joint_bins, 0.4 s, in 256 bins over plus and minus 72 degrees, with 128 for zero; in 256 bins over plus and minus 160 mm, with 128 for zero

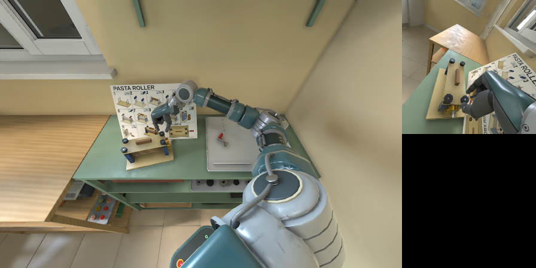R joints 44 56 -39 102 84 -63 -9, 547 -171 160, -4 19 -98, 73 67 10, 14, tips 15 26 125, 14 66 128, 6 44 74, -10 40 66, -21 39 59. Torso joints 723. Base. Head -39 50. Camera 113 -53 620, 50 -40 -77, -63 -78 0

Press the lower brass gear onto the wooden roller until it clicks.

109 142 140 141 128 153 167 0 128 132 128 128 128 128 128 128 129 128 129 128 128 128 129 128 128 128 128 128 128
